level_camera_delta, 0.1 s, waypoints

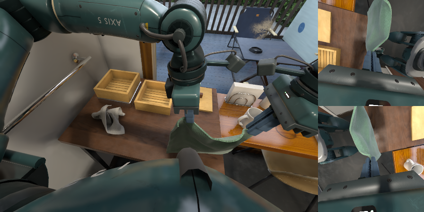R 229 269 165, -23 97 2, 23 3 97, 4. L 80 268 199, 21 98 -8, -23 -3 -97, 3. Base. Head 11 49. Camera 533, 0 75 66, 100 0 0

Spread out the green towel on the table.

R500500500500499500502 L500500500500500500497 B501500500 E501500
